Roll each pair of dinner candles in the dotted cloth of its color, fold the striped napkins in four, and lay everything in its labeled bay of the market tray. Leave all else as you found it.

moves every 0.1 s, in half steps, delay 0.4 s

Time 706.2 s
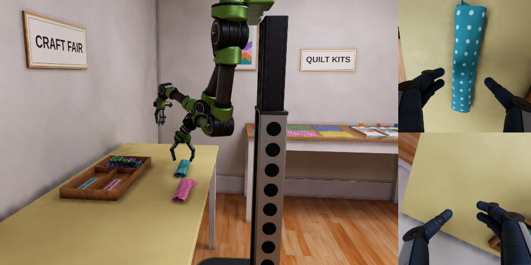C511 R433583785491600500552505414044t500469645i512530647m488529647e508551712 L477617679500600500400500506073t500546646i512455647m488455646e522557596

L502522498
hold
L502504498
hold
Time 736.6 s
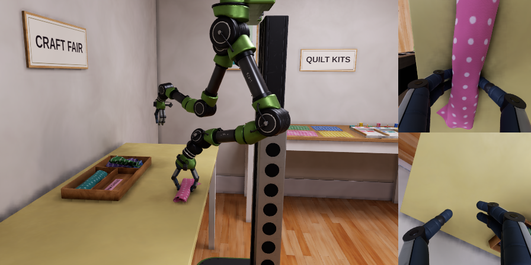C511 R433583784491600500552505414044t500469645i512530647m488529647e508551713 L485628598500600500400500509041t500532646i512475647m488474647e567546546

Lt500488498i500509497m500508498
Lt500487497i500510497m500509498
hold
hold
hold
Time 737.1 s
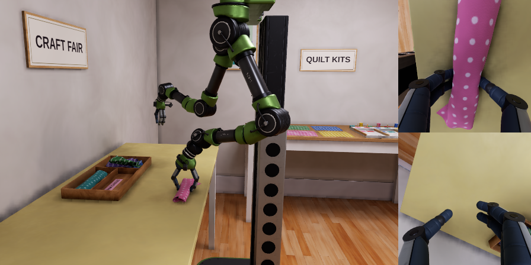C511 R433583784491600500552505414044t500469645i512530647m488529647e508551713 L485628598500600500400500509040t500532645i512475647m488475647e567546546

hold
L502494498
L502490498
L500484500
L500480500
L500476500
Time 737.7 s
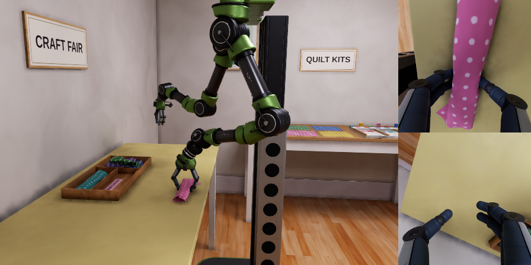C511 R433583784491600500552505414044t500469645i512530647m488529647e508551713 L485628598500600500400500509040t500532645i512475647m488475647e567546546

L502474498
L500474498
L502474498
L500474498
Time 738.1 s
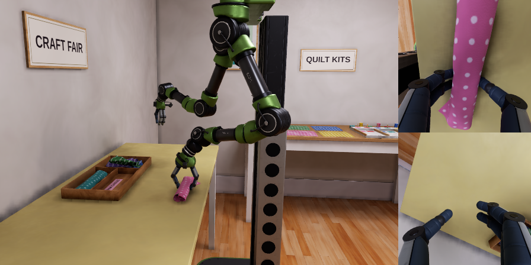C511 R433583784491600500552505414044t500469645i512530647m488529647e508551713 L485626599500600500400500509040t500532645i512475647m488474647e568546546

L500476500
L500478500
L500480500
L502484498
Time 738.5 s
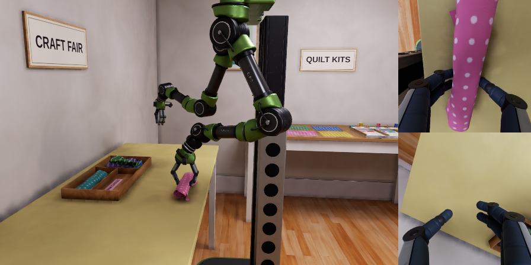C511 R433583784491600500552505414044t500469645i512530647m488529647e508551713 L484621598500600500400500509040t500532645i512475647m488474647e569545546

L502488498
hold
hold
L502498500
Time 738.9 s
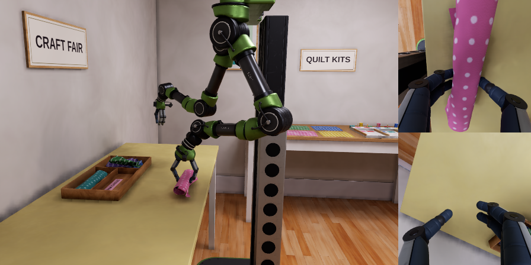C511 R433583784491600500552505414044t500469645i512530647m488529647e508551713 L484617598500600500400500509040t500532645i512475647m488474647e569545545

hold
hold
hold
L492488499
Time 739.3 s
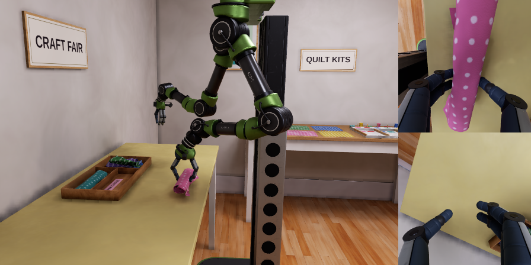C511 R433583784491600500552505414044t500469645i512530647m488529647e508551713 L484617598500600500400500509040t500532645i512475647m488474647e570545545

L480474501
L464456505
L452444506
L443442508
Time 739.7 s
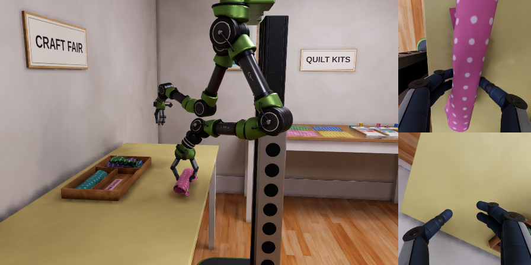C511 R433583784491600500552505414044t500469645i512530647m488529647e508551713 L484617598500600500400500509040t500532645i512475647m488474647e569545545

L435446509501500504500
L429456512501500508500
L423464512500500512500
L421472513500500512500
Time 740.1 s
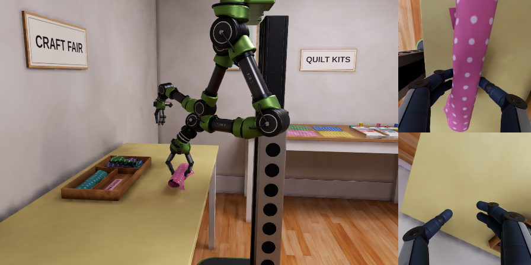C511 R433583784491600500552505414044t500469645i512530647m488529647e508551713 L478609599500600500400500509040t500532645i512475647m488474647e568547550

L419476513502500512500
L419482515502500514500
L419484515502500514500
L417486515500500514500
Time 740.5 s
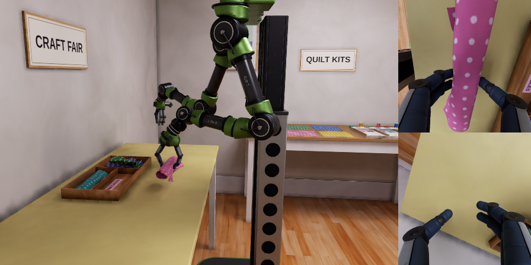C511 R433583784491600500552505414044t500469645i512530647m488529647e508551713 L465602601495600500401495509040t500532645i512475647m488474647e562552558

L417488513500500514500
L417490513500500514500
L417492515502500514500
L417494515502500516500
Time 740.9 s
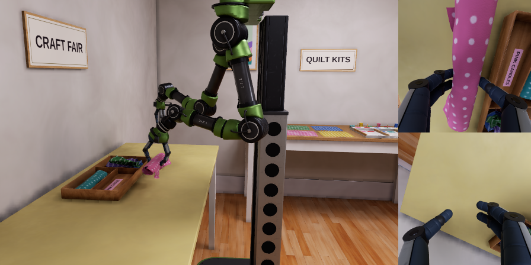C511 R433583784491600500552505414044t500469645i512530647m488529647e508551713 L450599604488599501401488509040t500532645i512475647m488474647e553556565

L419496515503500520500
L419500513501500524500
L419504513501500526500
L419510513501500526500
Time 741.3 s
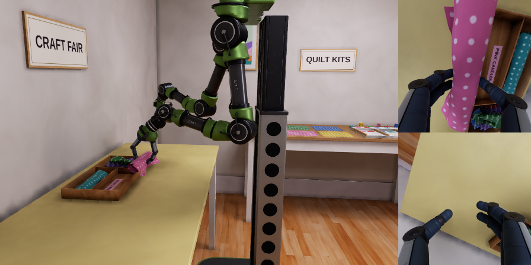C511 R433583784491600500552505414044t500469645i512530647m488529647e508551713 L435598607480598501402480509040t500532645i512475647m488474647e543558570

L421514513501500526500
L421520513501500526500
L423524510501500526500
L431528509503500524500
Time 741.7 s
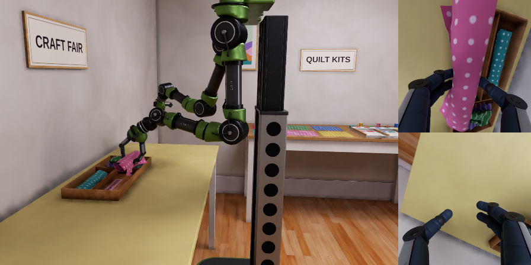C511 R433583784491600500552505414044t500469645i512530647m488529647e508551713 L420598610467594502406467509040t500532645i512475647m488474647e535559574

L440526506503500520500
L456520506502500516500
L472512504
L488506502501500506500
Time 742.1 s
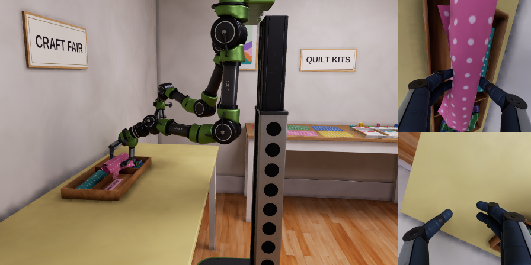C511 R433583784491600500552505414044t500469645i512530647m488529647e508551713 L405602612454588503412453508040t500532645i512475647m488474647e528560577

hold
hold
L502498498
hold
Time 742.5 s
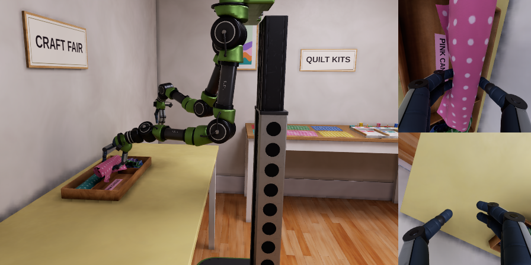C511 R433583784491600500552505414044t500469645i512530647m488529647e508551713 L397606613446584503416446508040t500532645i512475647m488474647e523559579

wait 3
L496500499
L490502497
L480506499502498500500
L474508500
